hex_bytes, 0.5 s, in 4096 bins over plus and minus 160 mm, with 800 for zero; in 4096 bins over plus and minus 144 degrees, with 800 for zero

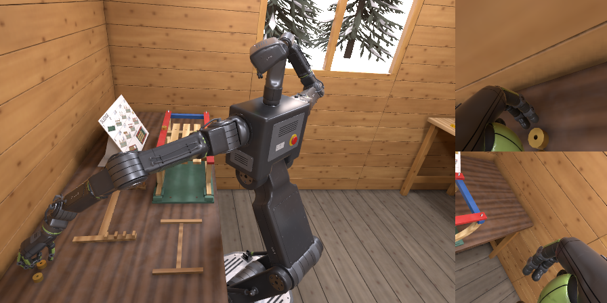R 220 352 1486, 0 100 0, -58 0 81, 34, tips 15 22 125, 24 71 126, 6 72 126, -10 40 66, -22 39 60. L -563 806 629, 0 100 0, 87 0 49, 35, tips 15 -22 124, 24 -72 125, 6 -72 125, -10 -40 66, -22 -39 60. Base. Camera 831, 4 48 87, 100 -7 0

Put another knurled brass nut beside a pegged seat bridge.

800800800800800800A3B8008008008008008008008008008008008008008008008068048508008017FBA15800800800800800800800800800800800800800800800800800800
